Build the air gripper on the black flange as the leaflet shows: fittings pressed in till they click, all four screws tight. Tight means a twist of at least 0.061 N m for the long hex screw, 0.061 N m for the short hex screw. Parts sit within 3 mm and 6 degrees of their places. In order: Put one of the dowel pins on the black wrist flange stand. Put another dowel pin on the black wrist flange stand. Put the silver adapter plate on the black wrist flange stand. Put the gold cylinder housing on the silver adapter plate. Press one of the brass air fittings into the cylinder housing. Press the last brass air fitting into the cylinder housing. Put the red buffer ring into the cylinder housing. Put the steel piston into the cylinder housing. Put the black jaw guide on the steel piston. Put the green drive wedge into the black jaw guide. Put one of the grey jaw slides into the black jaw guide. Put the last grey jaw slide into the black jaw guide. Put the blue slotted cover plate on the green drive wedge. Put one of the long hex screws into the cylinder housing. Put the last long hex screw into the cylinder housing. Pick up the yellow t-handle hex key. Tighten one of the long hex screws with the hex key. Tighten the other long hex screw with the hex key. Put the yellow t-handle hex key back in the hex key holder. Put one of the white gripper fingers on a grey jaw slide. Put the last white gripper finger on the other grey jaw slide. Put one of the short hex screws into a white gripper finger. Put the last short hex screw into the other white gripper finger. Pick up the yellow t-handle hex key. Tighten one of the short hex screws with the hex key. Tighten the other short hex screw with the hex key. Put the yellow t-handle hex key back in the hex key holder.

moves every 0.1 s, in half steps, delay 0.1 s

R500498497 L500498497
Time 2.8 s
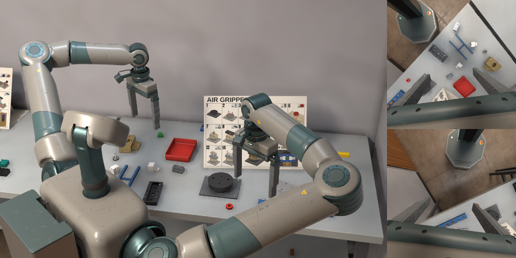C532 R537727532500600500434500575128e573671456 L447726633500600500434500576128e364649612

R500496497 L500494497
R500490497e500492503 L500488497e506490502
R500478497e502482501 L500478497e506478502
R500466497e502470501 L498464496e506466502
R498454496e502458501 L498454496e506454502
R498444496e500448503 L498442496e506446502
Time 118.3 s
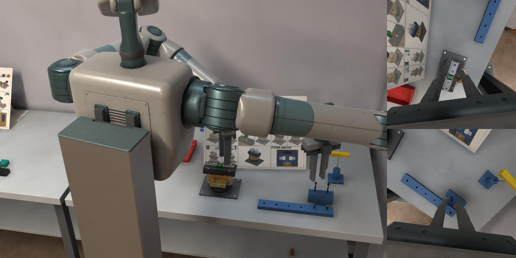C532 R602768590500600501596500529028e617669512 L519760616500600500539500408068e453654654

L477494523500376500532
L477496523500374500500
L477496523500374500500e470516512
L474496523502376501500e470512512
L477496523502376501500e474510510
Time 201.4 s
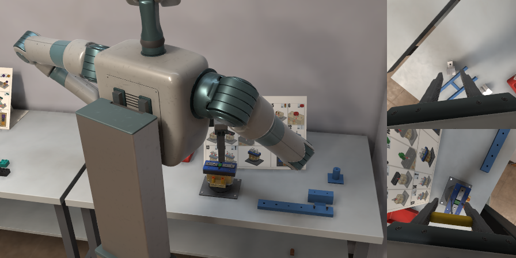C532 R516758621500600500500500400079e574722567 L408781648500600500575500566052e346657659

hold
hold
R499498494e505496504
R499492494499492502500e513484510
R499490494499452502500
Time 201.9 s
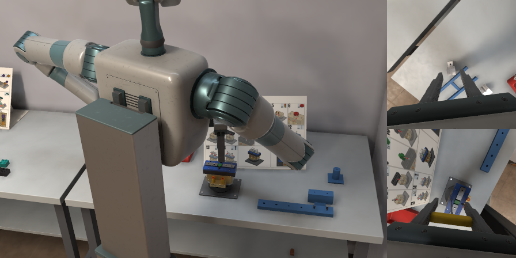C532 R516758621501600501500501400079e575721568 L407781648500600500575500566052e346657659

R499488494499404502500
R499490494499366502500
R501492496500348500500
R502496497500342500500
R504496498500340500500
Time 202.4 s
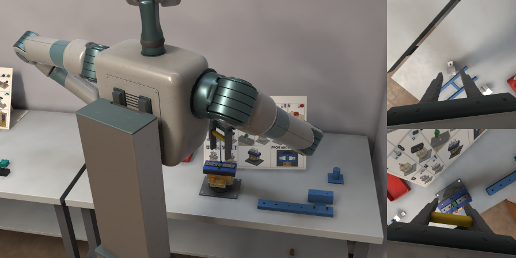C532 R516756620501600500574500432079e584709573 L407781648500600500575500566052e346657659

R504496498499338502500
R502496497499338502500
R502496497499338502500
R502496497500338500500
R501496498500338500500
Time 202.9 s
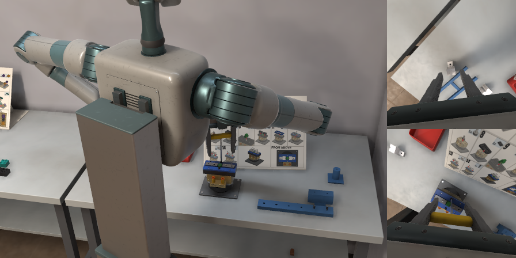C532 R517756620500600500593500536079e591694579 L408781648500600500575500566052e346657659

R501496498500338500500
R501496498499338502500
R501496498498338499500
R501496498498340499500
R500494500500338500500
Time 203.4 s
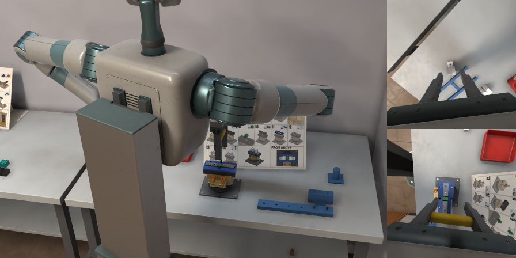C532 R517756621501600501510499599079e593681585 L408781648500600500575500566052e346657659

R498494499499338502500
R498494499500338500500
R500496497500338500500
R500496497500338500500
R500496497498338499500
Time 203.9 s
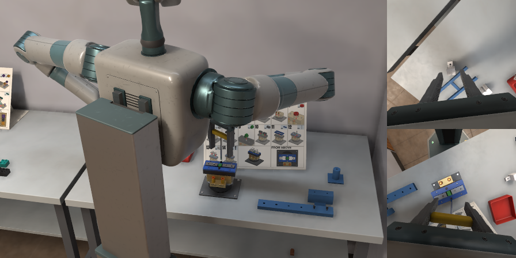C532 R516755621500600501415500553079e594670589 L407781648500600500575500566052e346657659

R497496498498338499500
R498496496500338500500e487440526
R500496497500338500500
R501496496500338500500
R501496496500348500500
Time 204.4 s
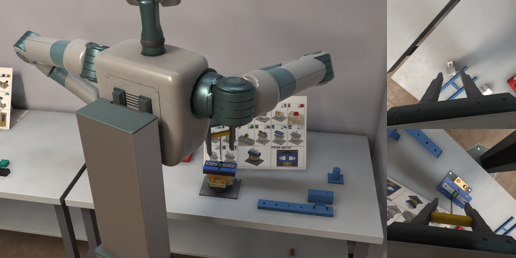C532 R516755621500600500414500448079e592658594 L407781648500600500575500566052e346657659

R501496496500388500500
hold
hold
hold
hold
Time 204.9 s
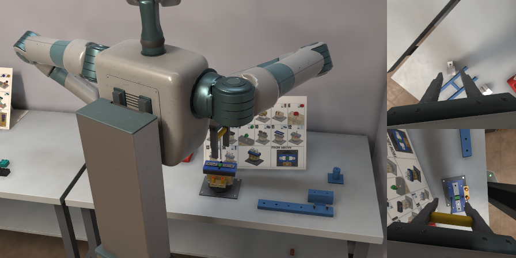C532 R516754621500600500449500414079e590654596 L407781648500600500575500566052e346657659

R500498497500498500500
hold
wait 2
R504508495
R505518494
R505524494
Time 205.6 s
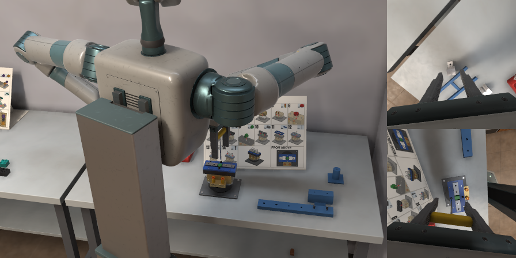C532 R516756620500600500450500414079e590655596 L407781648500600500575500566052e346657659

R504520495501508498500
R502514497501546498500
R500512497501590498500
R500512497502626501500
R500512497502644501500
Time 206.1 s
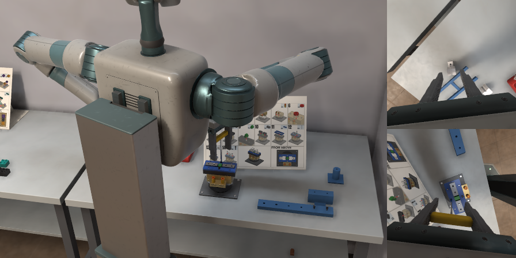C532 R516757620501600500422501437079e591659594 L407781648500600500575500566052e346657659

R500512497500650503500
R501512498500654503500
R501512498502654501500e506562477
R500512497502654501500e503560477
R500512497500654500500
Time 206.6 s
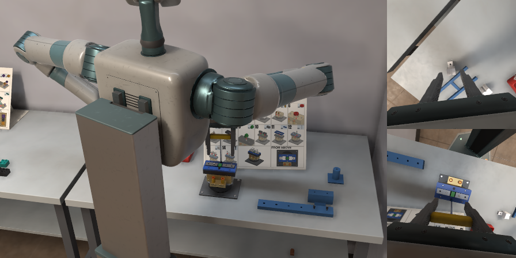C532 R516757620500600500406500534079e593670590 L407781648500600500575500566052e346657659

R501512498502654501500
R501512498500654503500
R502512497502654501500
R502512497502654501500
R502512497500654500500
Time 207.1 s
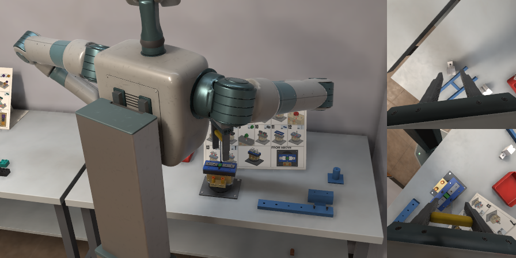C532 R516757621500600500482500598079e593682585 L407781648500600500575500566052e346657660

R502512497499654502500
R502512497500654503500
R502512497502654501500
R501512496502654501500
R501512496500654500500
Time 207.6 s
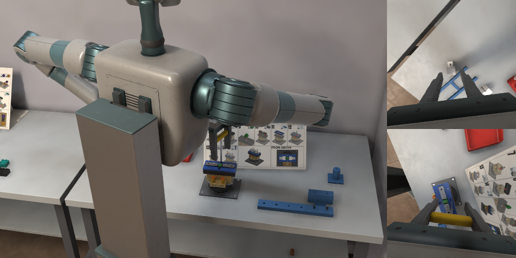C532 R516757621500600500576499565079e591694579 L407781648500600500575500566052e346657659

R501512496500646500500
R501512496499608502500
hold
hold
R501512496500510500500
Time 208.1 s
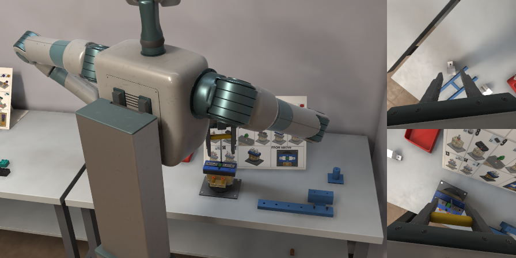C532 R516757621500600500600500505079e587703576 L407781648500600500575500566052e346657659

hold
hold
hold
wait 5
R501504496e505492504
R501496496500492500500e513472513
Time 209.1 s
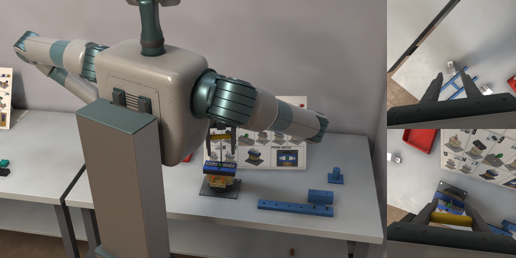C532 R516757621500600500600500503079e587703576 L407781648500600500575500566052e346657660

R501494496500454500500e521446525
R500494497500410500500
R500492497500374500500
R498492496499358502500
R498494496499352502500
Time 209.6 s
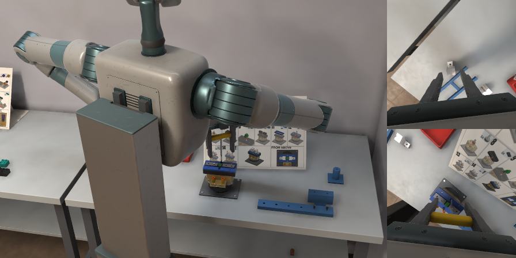C532 R516757621501600501588499548079e591692581 L408781648500600500575500566052e345657659

R498496496499350502500
R500496497500348500500
R501496496500348500500
R501494496500348500500
R501494496500348500500
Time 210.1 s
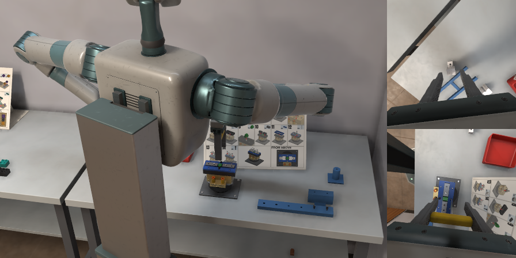C532 R516756621500600500493500600079e593680586 L408781648500600500575500566052e345657659

R501494496500348500500
R501496496500348500500e497436526
R501496496498348499500
R501496496498348499500
R501496496500348500500
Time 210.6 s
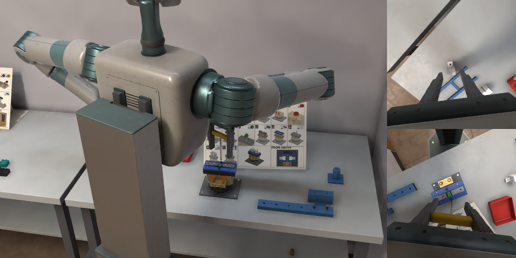C532 R516755620500600500416500554079e593668590 L408781648500600500575500566052e346657659

R502494497500350500500
R502494497500350500500
R502496497500348500500
R502496497500348500500
R502496497500356500500
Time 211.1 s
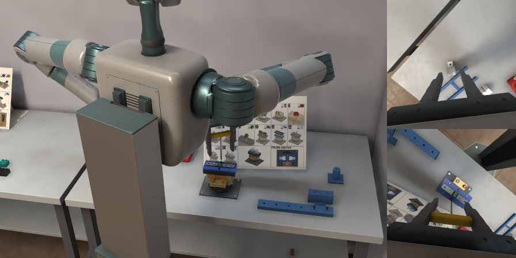C532 R516755620500600500416500446079e592658594 L408781648500600500575500566052e346657659

R502496497500396500500
R501496498500440500500
hold
hold
hold
